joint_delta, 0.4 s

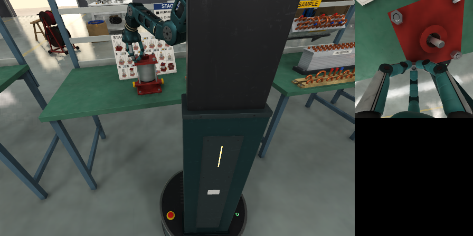R joints -44 27 82 6 -72 169, 441 361 991, 0 -4 -100, -57 -82 3, 12, tips 0 -14 152, 12 7 153, -13 8 152. Torso joints 823. Base. Camera -538 124 1328, 79 2 -62, 0 -100 -3

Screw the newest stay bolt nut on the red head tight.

R506501500534492447502t500499500i501501500m499500500 B500500500
